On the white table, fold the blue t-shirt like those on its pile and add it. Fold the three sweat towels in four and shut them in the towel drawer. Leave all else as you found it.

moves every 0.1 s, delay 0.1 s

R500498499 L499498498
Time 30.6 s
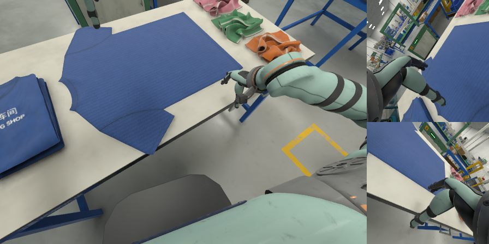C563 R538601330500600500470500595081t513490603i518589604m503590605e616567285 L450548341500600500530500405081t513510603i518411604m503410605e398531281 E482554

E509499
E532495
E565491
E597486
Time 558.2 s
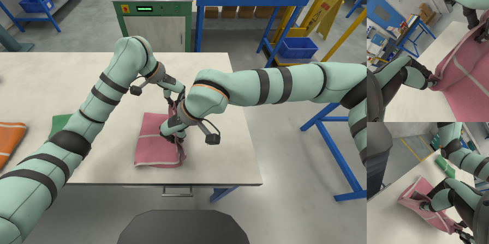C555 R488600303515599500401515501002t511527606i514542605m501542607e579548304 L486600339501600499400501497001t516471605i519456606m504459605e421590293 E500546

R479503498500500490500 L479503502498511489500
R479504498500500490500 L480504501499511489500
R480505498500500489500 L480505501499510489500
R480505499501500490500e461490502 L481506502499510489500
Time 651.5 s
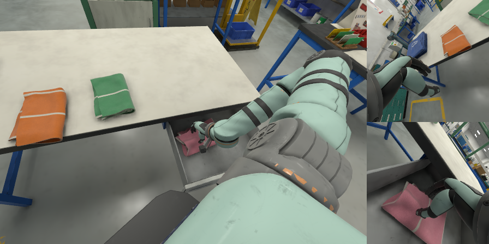C555 R527644332500600501451500587045t512511605i518568606m503569605e588549331 L391577257500600500568500426040t513487604i518435605m503434605e378558175 E457549

R522486504500486500500
R524488505500486500500
R524491505500488500500
R524494505500490500500
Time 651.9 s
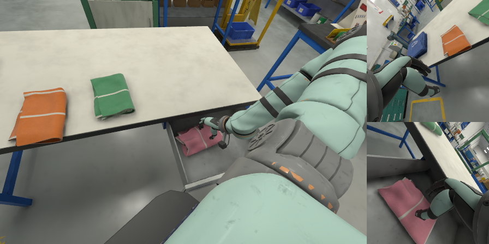C555 R537638334500600501434499575048t512509604i518569605m503570605e590533326 L391577257500600500568500426040t513487604i518435605m503434605e378558175 E457549

R520496504500492500500
R515497502500494500500
R508498501
R502499500500499500500
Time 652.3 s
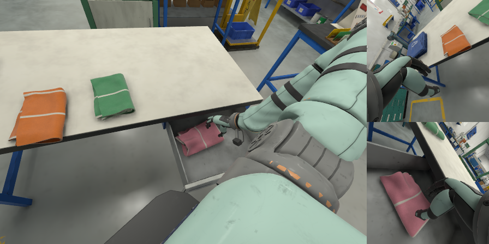C555 R545637336500600501426500567048t512509604i518569605m503570605e590526323 L391577257500600500568500426040t513487604i518435605m503434605e378558175 E457549

hold
hold
R498499498501497501500t500504500i500497500m500497500
R495499497502494501500t500506500i500495500m500495500
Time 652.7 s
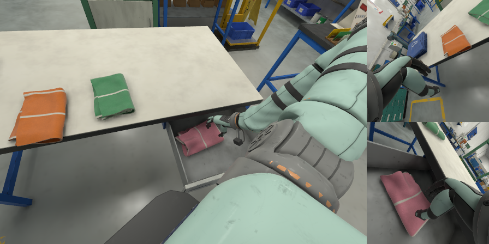C555 R544637336500600501425499566048t512509604i518569605m503570605e590525323 L391577257500600500568500426040t513487604i518435605m503434605e378558175 E457549

R492500496503491501500i500495500m500495500
R488501495503487502500t500505500i500495500m500495500
R487502494504485503500t500504500i500495500m500495500
R486503494505484503500i500495500m500495500
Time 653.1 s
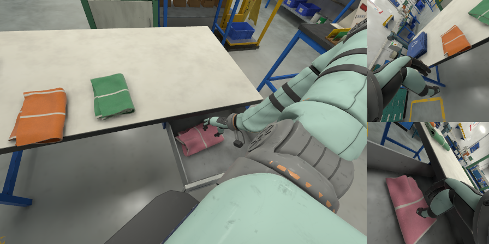C555 R540638335497600505415495553036t513515604i518564605m503564605e590528324 L391577257500600500568500426040t513487604i518435605m503434605e378558175 E457549

R485504494505483503500t500503500i500496500m500495500
R485504494505483503500t500503500i500496500m500495500
R486505494505483503500t500504500i500496500m500495500
R486505494505483503500t500504500i500496500m500495500
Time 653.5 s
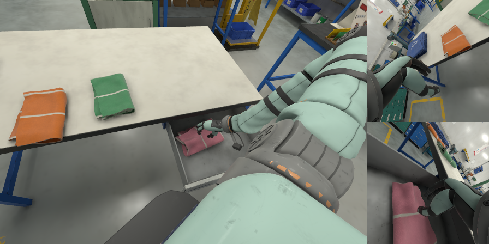C555 R533640332490599511405487529027t513519604i518558605m503558605e590533326 L391577257500600500568500426040t513487604i518435605m503434605e378558175 E457549

R486506494505483503500t500504500i500496500m500495500
R486506494505483503500t500504500i500496500m500494500
R486507495504483503500t500504500i500496500m500494500
R486508495503483504500t500504500i500496500m500494500
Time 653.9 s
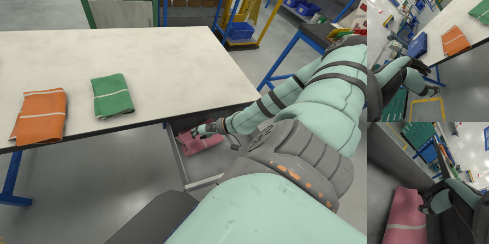C555 R526644330482597515402482501017t513523604i518554605m503551606e590539327 L391577257500600500568500426040t513487604i518435605m503434605e378558175 E457549

R487509496503485504500t500504500i500495500m500494500
R489508496503487503500t500504500i500495500m500494500
R492506497502489503500t500504500i500495500m500495499
R495504498501492502500t500504500i500495500
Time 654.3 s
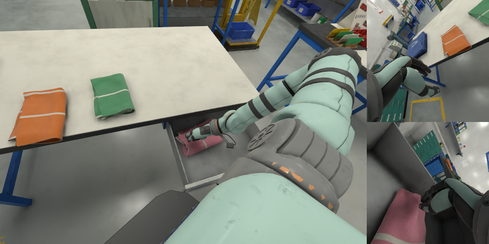C555 R521648329474595514405477479006t513527604i518548605m503544606e589547329 L391577257500600500568500426040t513487604i518435605m503434605e378558175 E457549

R497502498501496501500t500505500i500495500m500498500
Rt500505500i500495500m500499500
Rt500505500
Rt500505500
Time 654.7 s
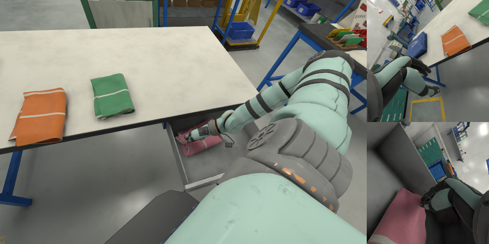C555 R520649328472595514407476473000t513532605i518543606m503542605e588549330 L391577257500600500568500426040t513487604i518435605m503434605e378558175 E457549

Rt500504499i500496499m500499500
R500500500t501510496i499492497m500497498
R500502501t500503499i500497499m500499500
R499505501t500503499i500497499m500499500
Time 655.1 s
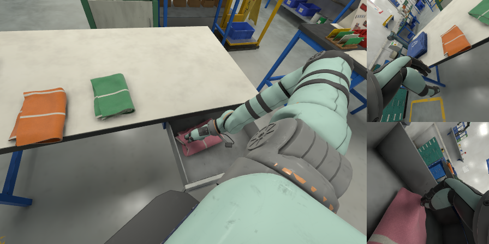C555 R519650329472595514407476473000t512535604i518541605m503541605e588549330 L391577257500600500568500426040t513487604i518435605m503434605e378558175 E457549

R499507501t501504499
R500508502t501507498i499495498m500496499
R500509502t502514495i498491496m501494498
R499509502t502518492i498487494m501493496
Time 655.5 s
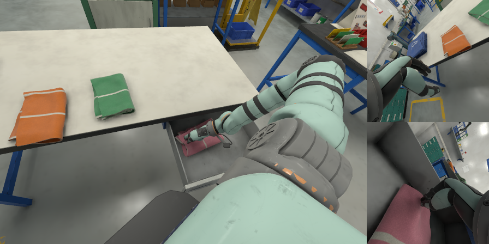C555 R519654330471595514407476473000t512534605i517540605m503539605e587554331 L391577257500600500568500426040t513487604i518435605m503434605e378558175 E457549

R499509503m501494497
R499508502
R500507502
R500505501t503517493
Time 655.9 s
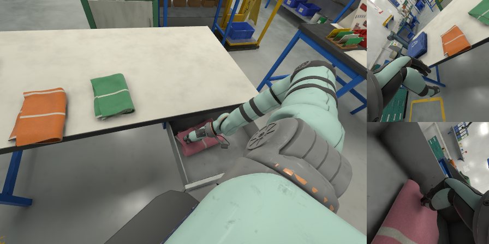C555 R519658331472595514407476473000t512536604i518540605m505539605e586557331 L391577257500600500568500426040t513487604i518435605m503434605e378558175 E457549

R500503501
hold
hold
hold
R499500501501501500500
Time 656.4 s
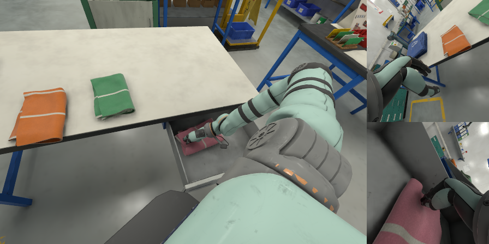C555 R519660332472595514407476473000t512537604i518540605m505538605e586559332 L391577257500600500568500426040t513487604i518435605m503434605e378558175 E457549

R498500503503501501500
R498499504504501502500
R498500505505501502500
R497500507507501502500
